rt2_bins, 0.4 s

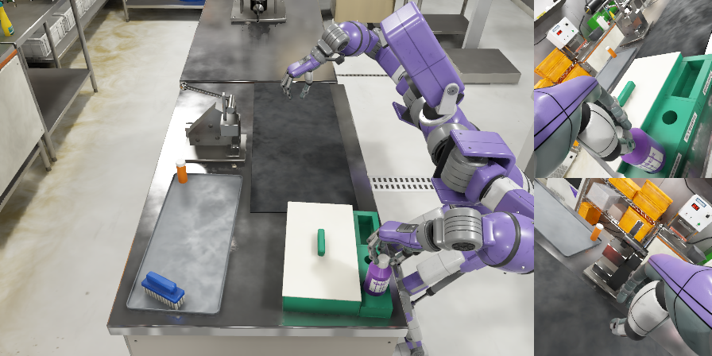R 485 -264 198, 10 2 -100, 98 15 10, 24, tips 15 27 124, 21 67 125, 4 67 125, -13 67 121. L 321 405 146, 16 -4 -99, -75 65 -15, 16, tips 15 -31 124, 21 -56 124, 5 -66 126, -13 -56 122. Base. Camera 615 1105 958, -2 -77 -63, -100 2 0

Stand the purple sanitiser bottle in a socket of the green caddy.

0 128 128 128 128 128 128 189 128 128 128 128 128 128 128 128 128 128 128 128 128 128 135 128 128 128 192 129 135 129 128 122 129 128 122 129 128 123 128 128 128 128
